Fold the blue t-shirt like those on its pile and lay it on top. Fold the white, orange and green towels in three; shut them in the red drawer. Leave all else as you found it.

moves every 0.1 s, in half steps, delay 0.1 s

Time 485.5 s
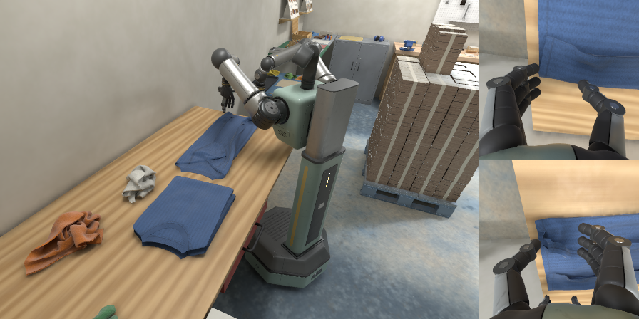C533 R536676647499600495466495406060t500461645i523538647m500538647r477539647e602584680 L487676668501600503466503406062t500541645i523461647m500461647r477461647e484583592

R504526498 L501526496
R502526497 L502526497
R501528498 L503526500
R501528498e490512503 L503526500e490528510
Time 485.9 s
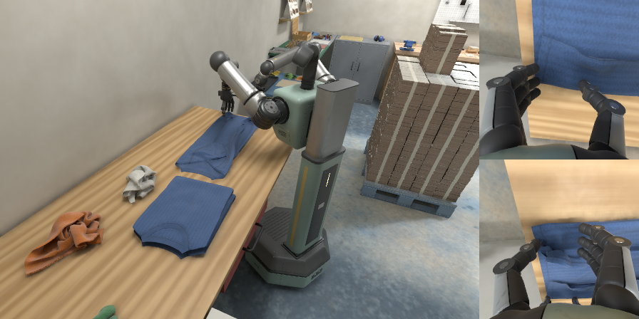C533 R536683646499600495466495406060t500461645i523538647m500538647r477539647e601588682 L486683667501600503466503406062t500541645i523461647m500461647r477461647e482587593

R501526498 L501526498e488528508
R501514498 L500514497
hold
R501504498 L501506498
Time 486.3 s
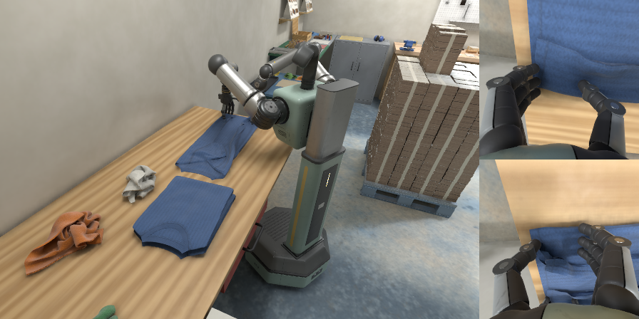C533 R536688646499600495466495406061t500460645i523538647m500538647r477539647e599589682 L487688668501600503466503406061t500541645i523461647m500462646r477461647e480590594

Li500501500
Rt500502500i500498500m500498500r500498500 Lt500498500i500502500m500502500r500502500
R500502497t500503500 L499504494i500501500m500501500r500501500
R499502494t500508500i500496500m500496500r500496500 L498504493t500492499i500504500m500504500r500504500
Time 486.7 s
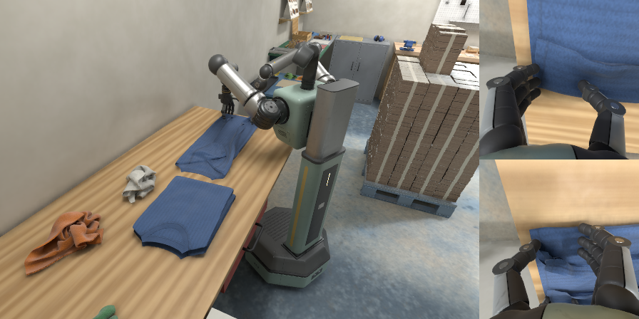C533 R536688646499600496466496406060t500460645i523538647m500538647r477538647e599589682 L487688668501600503466503406061t500541645i523461647m500462646r477461647e480591594

R499502492t500514498i500494499m500494499r500494499 L498504493t500487498i500507499m500507499r500506499
R499502492t500515498i500493499m500493499r500493499 L499504492t500486498i500508499m500508499r500507499
R498502493497500500500t500514498i500493499m500492499r500492499 L499504492t500487498i500508499m500508499r500507499
R499502494t500511498i500493499m500492499r500492499 L499504492t500489499i500508500m500508500r500507500
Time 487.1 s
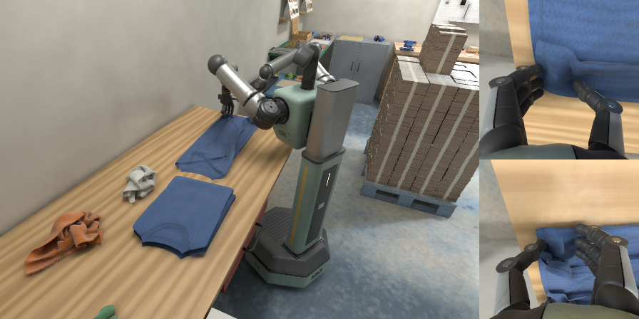C533 R536688645499600496466496406043t500471643i523532646m500532646r477532646e598590682 L486688666501600503466503406046t500530644i523467646m500467645r477467646e479591593

R499502494t500509498i500493499m500492499r500493499 L499504492501500498500t500491499i500507500m500508500r500507500
R501500493499500502500t500508499i500493500m500493500r500493500 L499502492t500492499i500507500m500508500r500507500
R499500492t500506499i500494500m500494500r500494500 L499502492t500492498i500507499m500507499r500506499
R499500494t500506500i500495500m500494500r500495500 L499502492t500492498i500506499m500507499r500506499
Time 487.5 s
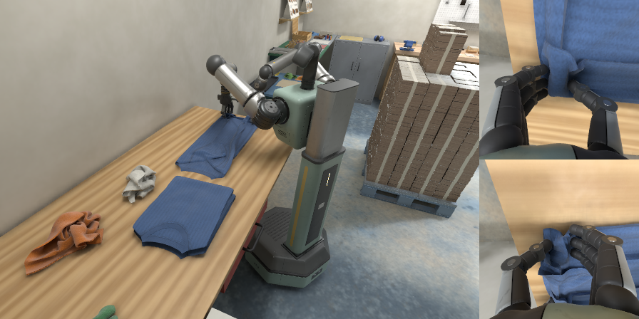C533 R535688644498600495466494406026t500481642i523524645m500524645r477524645e598590682 L486688665502600504466504406029t500522643i523475646m500475645r477475646e478591591

R499500494t500505499i500495499m500494499r500495499 L499502492t500493499i500506500m500506500r500505500
R498500493497500500500t500505499i500495499m500494499r500495499 L499502492i500504500m500505500r500504500
R498500493t500505500i500496500r500495500 L499502492t500495499i500504500m500505500r500504500
R499500494t500504500i500496500m500496500r500496500 L498502493t500495499i500504500m500506500r500504500
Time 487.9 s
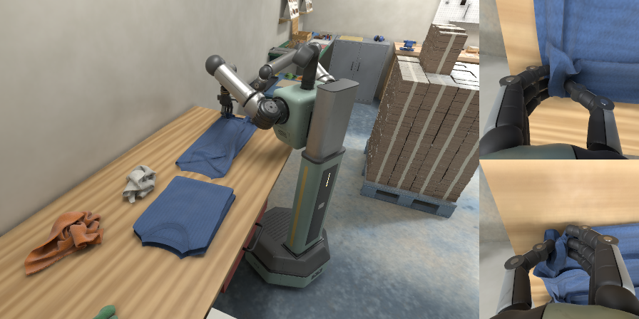C533 R535689642498600493466493406015t500486641i523518645m500519645r477519645e597590682 L485688664502600504466504406019t500516642i523480645m500480645r477481645e477590590

R501498493t500504500i500497500m500496500r500496500 L498502493t500495499i500504500m500506500r500504500
R501498493t500504499i500496500m500495500r500496500 L499502492t500495499i500504499
R499500494t500504499r500496500 L499502492502500501500t500495499i500504499m500506499r500503499
R498500493t500504499i500497500m500496500 L497502490t500495499i500504499m500506499r500503499
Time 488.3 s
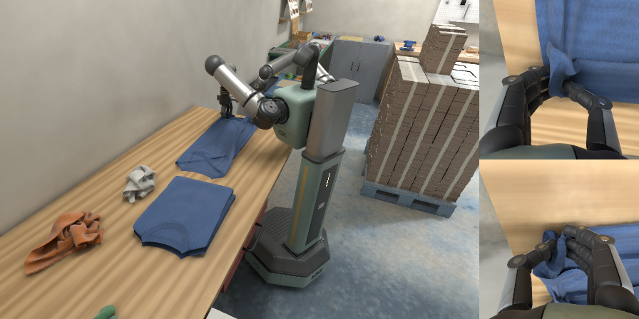C533 R535688641498600493466493406009t500489641i523514645m500515645r477514645e597590681 L485688663502600504466505406014t500513642i523483645m500482646r477485645e476590589

R498500493t500505499i500497499m500496499r500497499 L497502490t500495499i500504500
R501500493i500497500m500496499r500497500 L499502492t500495499m500506499r500502500
R501500493499500502500t500505499m500495499 L499502492i500504499m500507499r500502500
R499500494i500498500r500497500 L499502492t500495499i500504499r500502500
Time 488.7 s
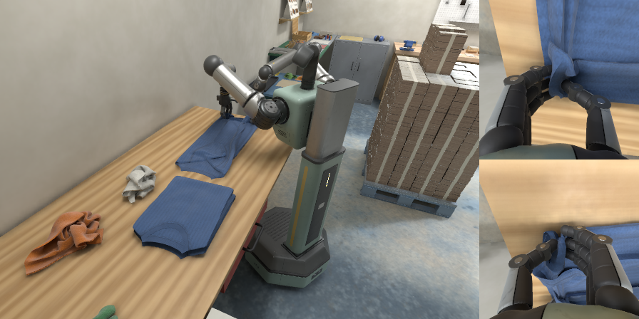C533 R534688640498600493466493406006t500490642i523511645m500514645r477512645e596591681 L484688662502600505466505406011t500512642i523485646m500483646r477487645e475590588

R499500494t500506498i500498500r500497499 L499504492t500494499i500505499r500503500
Ri500498500m500494499r500497499 Lt500494498m500508498
Ri500498500 Lt500494498i500505499
Rt500506498 Lt500493497m500509498r500503499
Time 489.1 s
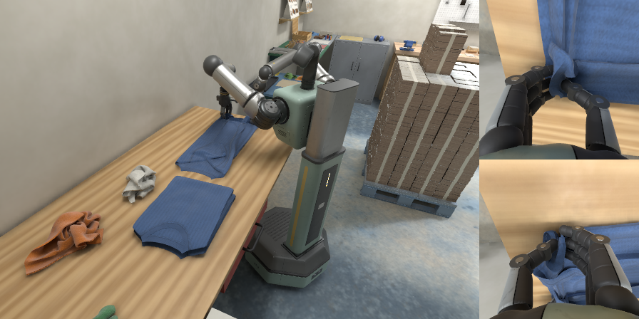C533 R534688639497600493466492406005t500490642i523509645m500513646r477510645e596591681 L484688661502600505466506406010t500511643i523487646m500484646r477488645e474590587

Rm500494498r500497499
hold
Rt500507497i500499499m500493498
Li500505499
Ri500499500
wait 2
R500492497r500497500 L499496494
R500484497 L499488494
R500480497 L499482494500500500500m500508498
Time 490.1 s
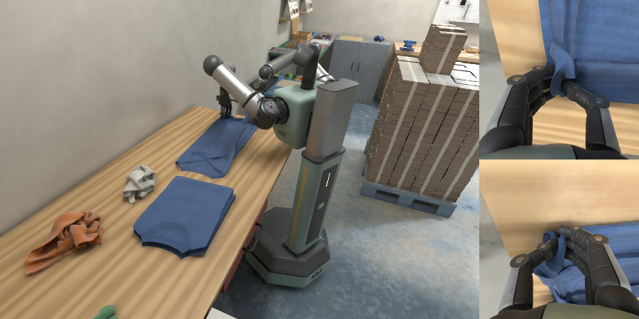C533 R534687639498600493466492406005t500491642i523507645m500514646r477509645e596590681 L484687661502600505466505406009t500511643i523488646m500485646r477489645e474590587

R501478496t500507497i500499500r500497499 L499478494r500503499
R501478496m500492498 L501476496
R501480496 L502478497m500508498
R500480497t500507497 L500478497
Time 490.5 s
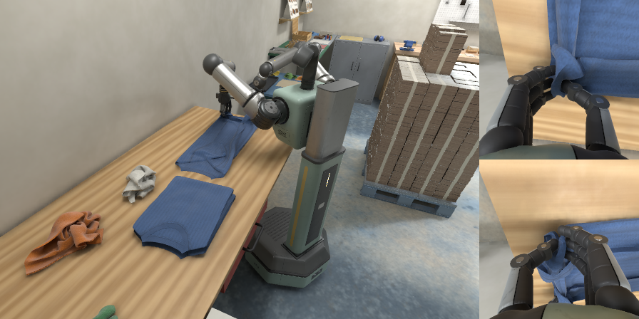C533 R533683639497600493466492406005t500491642i523507645m500514647r477509645e597588680 L484683660502600505466505406008t500511643i523489646m500485646r477490645e475588585

R500480497 L500478497
R501480496t500508497i500499499 L501480496t500492497
R502480497r500497499 L501482496
R501488498 L502488497
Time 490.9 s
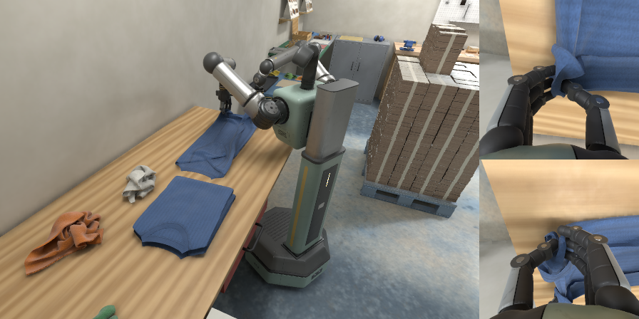C533 R533679638498600493466492406005t500491643i523506644m500514647r477509645e598586679 L483679659502600505466505406008t500511643i523489646m500486647r477490645e475586584

R501496498i500499500m500491497 L501494498i500504498
Lm500508497
hold
Li500503499
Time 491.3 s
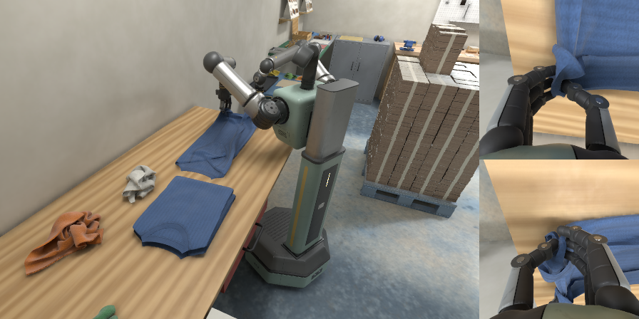C533 R533678638498600493466492406005t500491643i523506644m500514647r477508645e598585679 L483678659502600505466505406008t500511643i523489645m500486647r477490645e475585583

Rr500497499
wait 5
R501478496e505486494 L501478496
R501456493e510474488 L500456490
R500448487e508474486 L500448484
R500450484e504478485 L498450483
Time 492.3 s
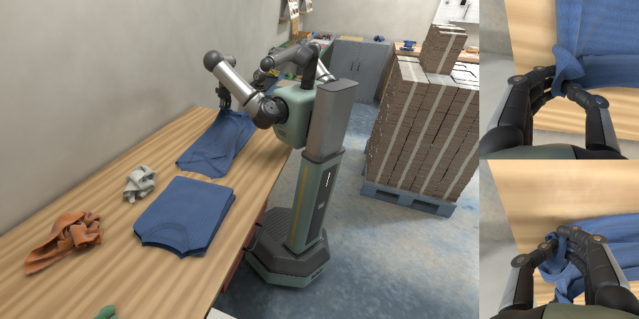C533 R533673637497600493466492406005t500491643i523506644m500514647r477508645e599582677 L483673659502600505466505406008t500511643i523489645m500486647r477490645e476583582

R497452482e501478483 L495452483
R495456481e497474478 L495454481
R493456477508500496500e489456456 L495456478504500498500
R494458472516500492500e478444428 L494458472507500498500
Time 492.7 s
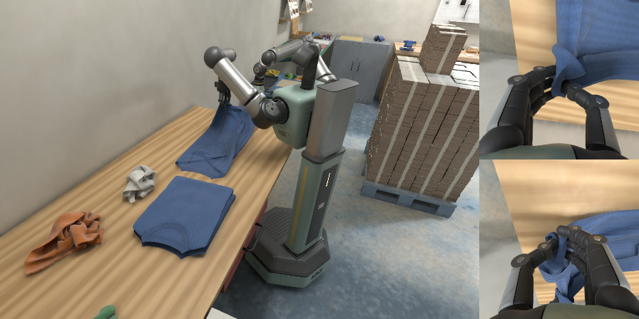C533 R532663634498600493466492406005t500491643i523506644m500514647r477508645e600577673 L482663655502600505466506406008t500511643i523489645m500486647r477490645e477578576

R491458467521500493500e471446418 L491460467508500496500e489488450
R487462464522500492500e470448409 L489462466509500495500e485490445
R487466464522500492500e469452401 L487466464509500495500
R489470466519500492500e472464406 L489470466508500496500
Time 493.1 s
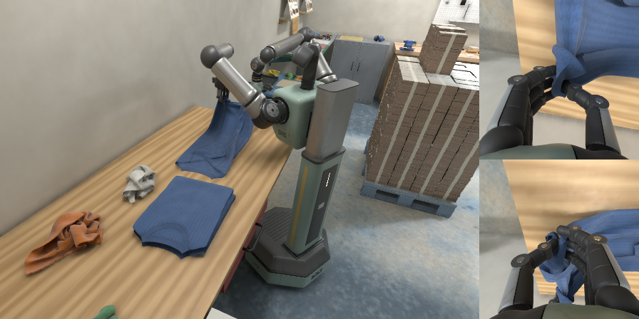C533 R530654627503600507466508406005t500491643i523506644m500514647r477508645e594565656 L480654648505599512466513407008t500511643i523489645m500486647r477490645e474575565

R495482478511500496500 L495480478
R501494493 L501492493503500500500
L505500504500500500500
hold
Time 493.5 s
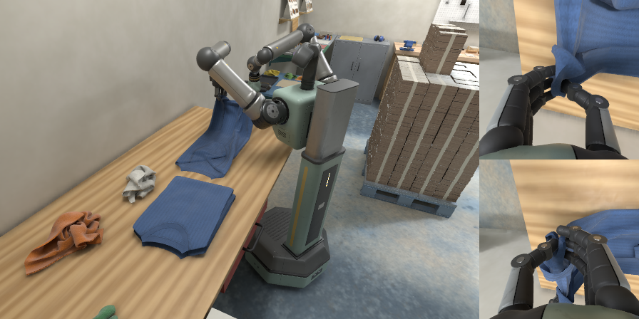C533 R528650622507598516467518407005t500491643i523506644m500514647r477508645e591560643 L478650643507598516466518407008t500511643i523489645m500486647r477490645e472575557

L503498500
hold
R504498495 L502496497
R505498497 L502496497
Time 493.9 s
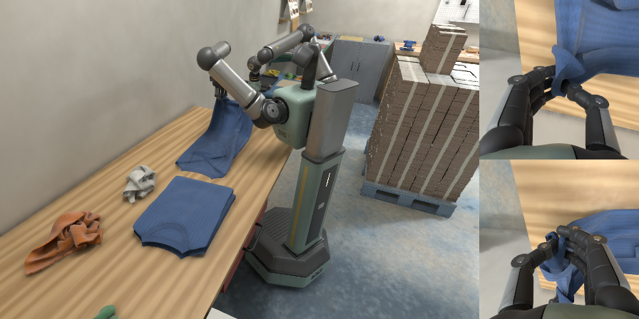C533 R528650623507599516467517407005t500491643i523506644m500514647r477508645e591560643 L478650644507599516466517407008t500511643i523489645m500486647r477490645e472575557

R504498498 L503496500
hold
hold
hold
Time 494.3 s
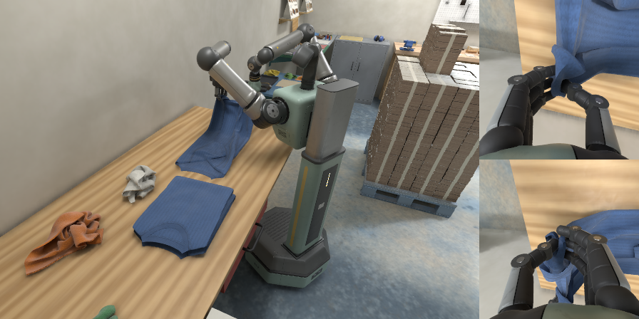C533 R528650622507599516467517407005t500491643i523506644m500514647r477508645e591560643 L478650644507599516466517407008t500511643i523489645m500486647r477490645e472575557

B499501500
B496507500
B490516500
B483525500
B478534500
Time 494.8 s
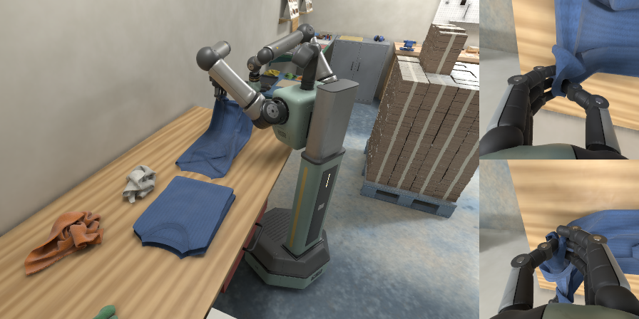C533 R527650620506599515467517407005t500491643i523505644m500514647r477508645e590560640 L477650641506599515466517407008t500511643i523489645m500486647r477490645e470575553

B474541500
B470546500
L500500500 B467551501
B466554501
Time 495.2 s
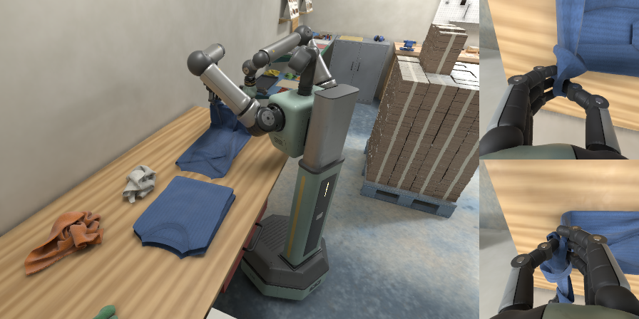C533 R520650600506599516467517407005t500491643i523505644m500514647r477508645e583560620 L470650621507599516467517407008t500511643i523489645m500486647r477490645e463575534

B465555500
B464554500
B466552500
B468550500
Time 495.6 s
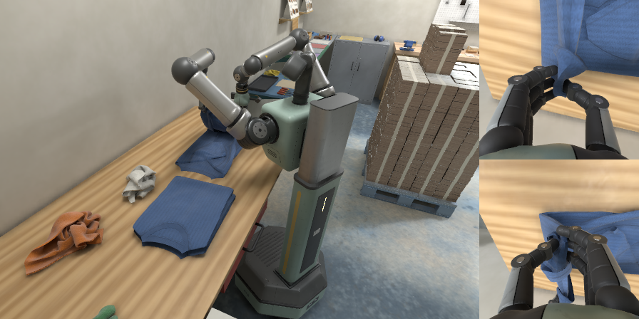C533 R509650573507598516467517407005t500491643i523505644m500514647r477508645e573560594 L459650594507598516467517407008t500511643i523489645m500486647r477490645e454575507

B472544500
B476537501
B480530501
B486522500
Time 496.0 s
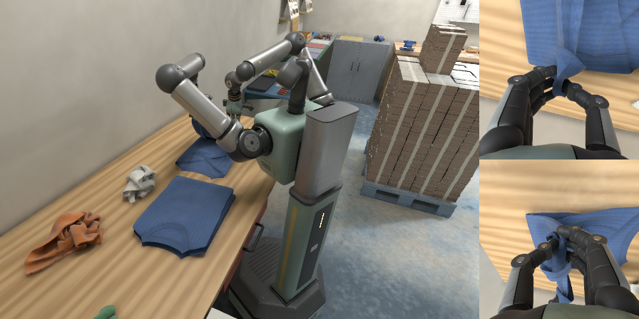C533 R501650550507598516467517407005t500491643i523505644m500514647r477508645e564560572 L451650571507598516467517407008t500511643i523489645m500486647r477490645e445575485

B492513500
hold
hold
hold
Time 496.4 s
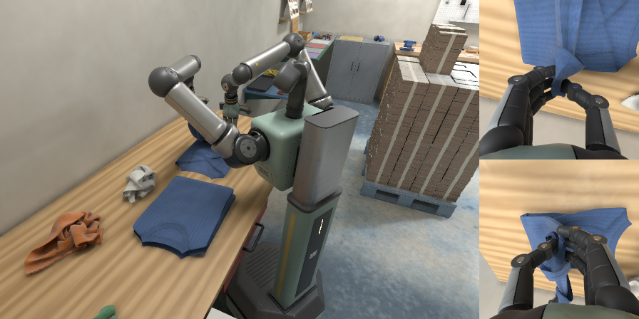C533 R499650543507598516467517407005t500491643i523505644m500514647r477508645e562560565 L449650564507598516467517407008t500511643i523489645m500486647r477490645e443575478

hold
hold
hold
hold
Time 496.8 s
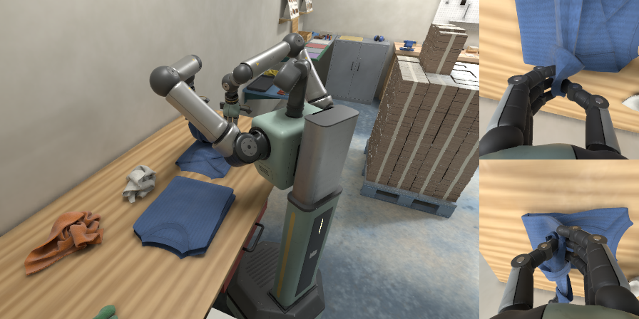C533 R499650544506599516467517407005t500491643i523505644m500514647r477508645e562560565 L449650565507599516467517407008t500511643i523489645m500486647r477490645e443575478

hold
hold
hold
hold
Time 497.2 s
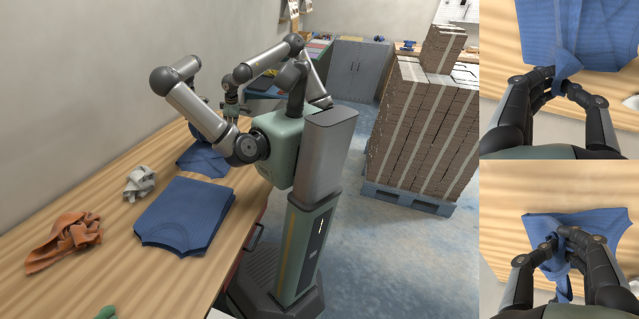C533 R499650544507599516467517407005t500491643i523505644m500514647r477508645e562560565 L449650565507599516467517407008t500511643i523489645m500486647r477490645e443575478

hold
R506498502 L505498504 B500501502
R509498507500502500500 L510498510500502500500 B499502504
R512498514 L515498517 B498504506
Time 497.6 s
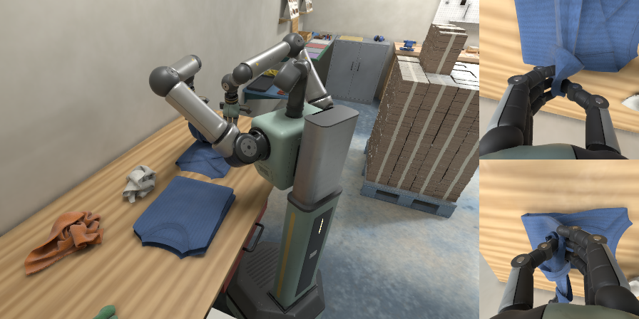C533 R499650544506599516467517407005t500491643i523505644m500514647r477508645e562560565 L449650565507599516467517407008t500511643i523489645m500486647r477490645e443575478

R515498517500504500500 L518498522500504500500 B497505507
R518498519 L520498529 B496507509
R520500526500504500500 L524498534500504500500 B496508512
R523500532500506500500 L528498538502506501500 B495509514
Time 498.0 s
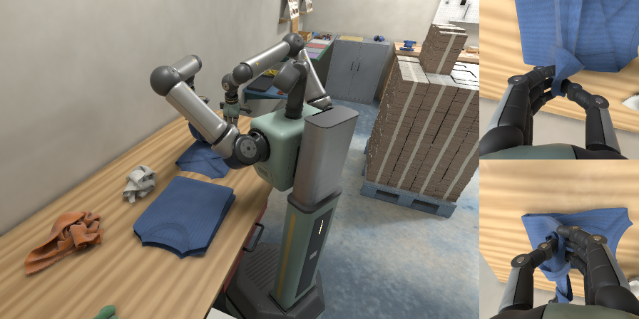C533 R499650544507599516467517407005t500491643i523505644m500514647r477508645e561560565 L449650565507599516467517407008t500511643i523489645m500486647r477490645e444574478

R527498534500508500500 L531498545502508501500 B495510516
R530498537502508501500 L533498549500508500500 B494512517
R530498539502508501500 L537498553500506500500e529496557 B494512518
R532498541501508498500 L538498556502506501500 B493513519
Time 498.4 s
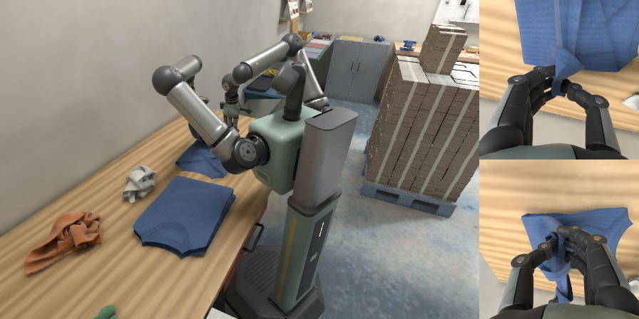C533 R499650544506599516467517407005t500491643i523505644m500514647r477508645e560560567 L449650565507599515466517407008t500511643i523489645m500486647r477490645e445574478

R535498543500508500500e534500525 L541498558502508501500 B493514521
R533498545500508500500 L541498558501510498500 B493514521
R535498546500508500500 L541498561501510498500 B493514521
R534500547500508500500 L540500562500508500500 B492514521
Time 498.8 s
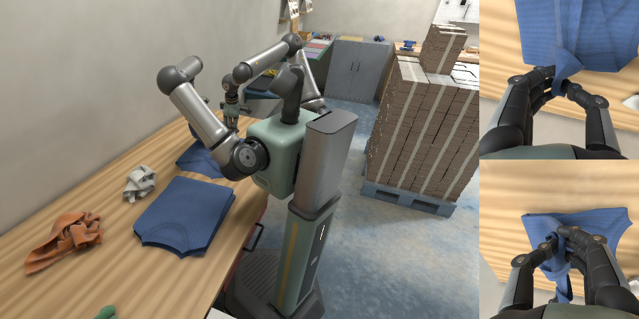C533 R499650544506599516467517407005t500491643i523505644m500514647r477508645e560560566 L449650565507599516466517407008t500511643i523489645m500486647r477490645e450574477

R534500547501508498500 L541500561500508500500 B492514522
R535498543501510498500 L541498558502508501500 B493514521
R533498542500510500500e537502524 L538498556502508501500 B493514520
R530498542500508500500 L536500557500508500500 B493513520
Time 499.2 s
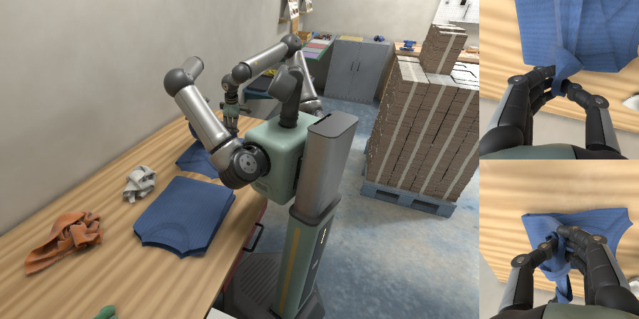C533 R499650544507598516467517407005t500491643i523505644m500514647r477508645e559561567 L449650565507599516467517407008t500511643i523489645m500486647r477490645e455576477

R530498539500506500500 L534498553500508500500 B493512519
R530498537502506501500 L534498550502508501500 B494512518
R527500534503508500500 L531498545502506501500 B495511516
R522500530501506498500 L527498540501504498500 B495510515
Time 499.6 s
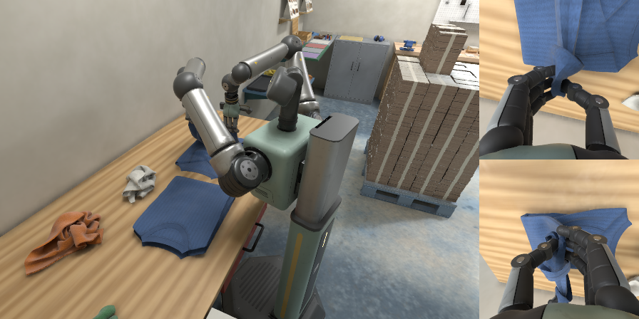C533 R499650543506599516467517407005t500491643i523505644m500514647r477508645e560562566 L449650565506599516466517407008t500511643i523489645m500486647r477490645e463579477

R520500526500504500500 L523500536501506498500 B495509514
R518498522500504500500 L520498529e533512532 B496508511
R515496517500504500500 L518498522502504501500 B497506509
R513498513500504500500 L513498518 B497505507
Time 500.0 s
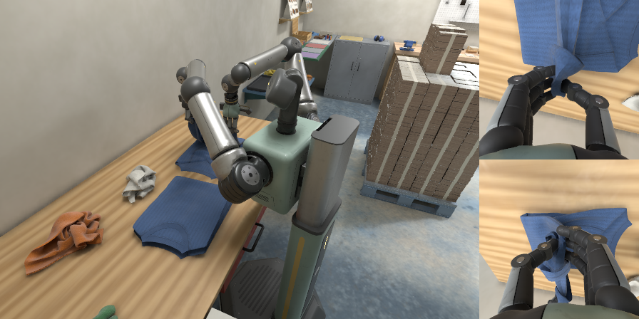C533 R499650543506599516467517407005t500491643i523505644m500514647r477508645e560564565 L449650564507599516467517407008t500511643i523489645m500486647r477490645e469582477

R509500507 L508498512 B498503505
R503498502 L506498505 B499502503
L503498500500500500500
hold
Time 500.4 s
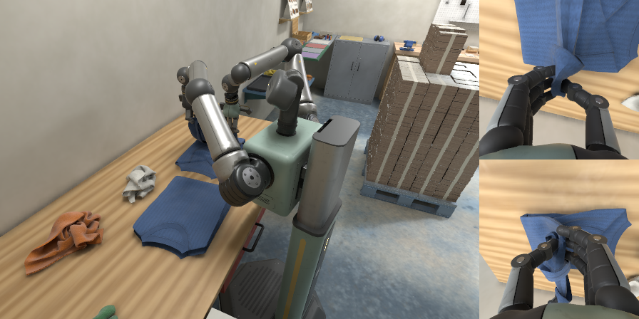C533 R499650543506599516467517407005t500491643i523505644m500514647r477508645e560565565 L449650564506598516467517407008t500511643i523489645m500486647r477490645e471584477

R502498497
R502498497
hold
hold
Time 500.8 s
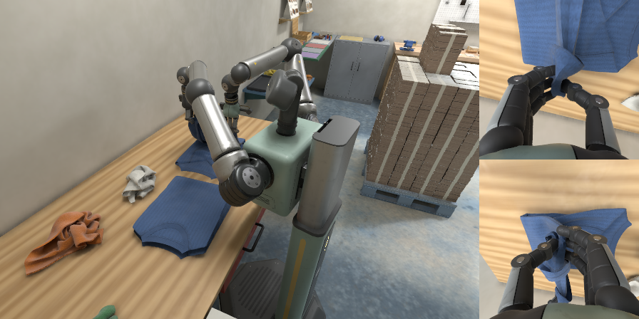C533 R499650543506599516467517407005t500491643i523505644m500514647r477508645e560565565 L449650564507598516467517407008t500511643i523489645m500486647r477490645e471584477

hold
R495506483507500498500e480486477 L495508481507500498500
R490514471512500494500e465472451 L489516466512500494500
R486516463515500494500e459470442 L485516458515500494500
R486518466515500494500e459474442 L486518460515500494500
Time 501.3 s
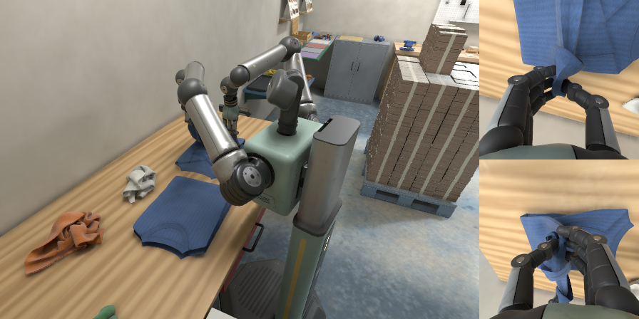C533 R498652541508598520468522408005t500491643i523505644m500514647r477508645e556561559 L448652561508598520467522408007t500511643i523489645m500486647r477490645e463582470

R492520471514498496500e454482448 L491520467515500494500
R493522474514500496500e448494456 L492524468512500494500
R491524473514500496500e443502457 L492524468515498494500
R491526473515500494500e442506454 L491526470515498494500
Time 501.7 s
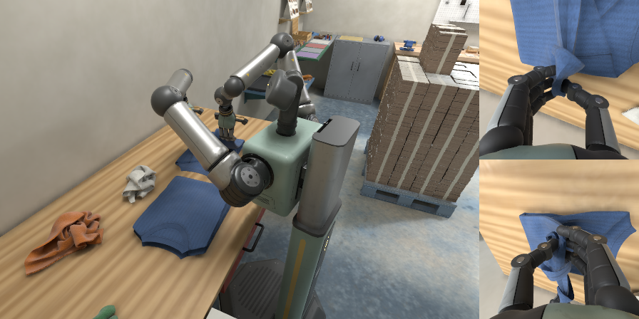C533 R495657534512594531469533411005t500491643i523505644m500513647r477508645e546557547 L445657554512594531469533411007t500510643i523490645m500486647r477490645e447584455

R490526471514500496500e443506452 L489526468515500494500r500503500
R491526473512500494500e451502446 L491528470513500493500
R494528475511498496500e457500438 L494530472513500493500
R495532478511498496500e460508445 L494530475514500496500t500492497
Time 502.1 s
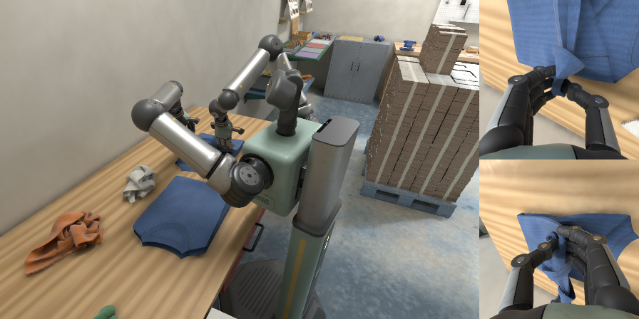C533 R493663529517590541471544415005t500491643i523505644m500513647r477508645e534558536 L442663548516590541471544415007t500510643i523490645m500486647r477490645e436591442

R495532478511500496500 L496532476514500496500i500504499m500509497
R493532479510500497500 L495534478512500494500
R495534481510500497500 L493534479511500496500
R497536482508500496500 L497534482511500496500r500503499
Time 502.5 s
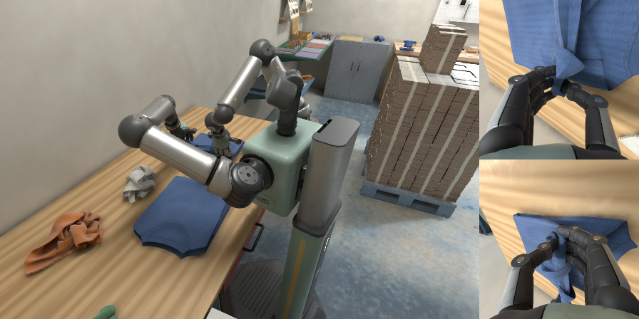C533 R491670524519586548473552419005t500491643i523505644m500513647r477508645e525561525 L441671543520584550473553420007t500510643i523490645m500485647r477491645e429599431

R498536483508500496500 L498536483512500494500t500492497
R498534486510500497500e456534472 L498532486511500496500
R499520492e470524486 L499520492507500498500
Re490510497 Lm500510497
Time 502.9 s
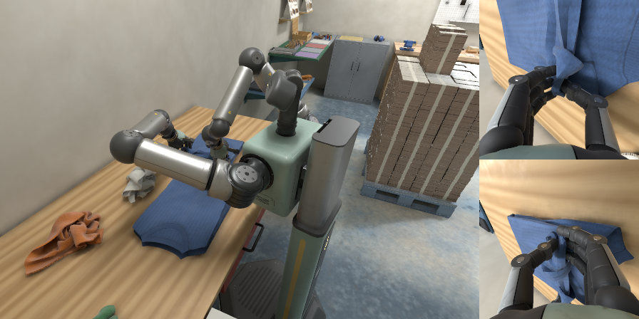C533 R490679520521581554474558423005t500491643i523505644m500513647r477508645e515567518 L439678539522579557475561425006t500509643i523490646m500485647r477491645e424607424

R504498501500500500500 L504498501r500503499
Li500504499
hold
Lt500492497
